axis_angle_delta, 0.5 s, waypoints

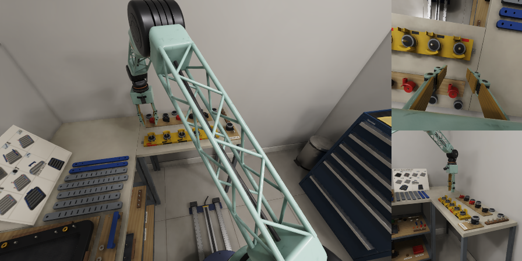R 916 367 117, -1 0 -100, 0 100 0, 67. Base. Camera 62 195 780, 72 -13 -68, -17 -99 0

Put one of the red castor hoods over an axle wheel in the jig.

position: 11.2 0.0 -1.4; rotation: 0.25 -0.97 -0.05 0.7
base: 0.0 0.0 0.0
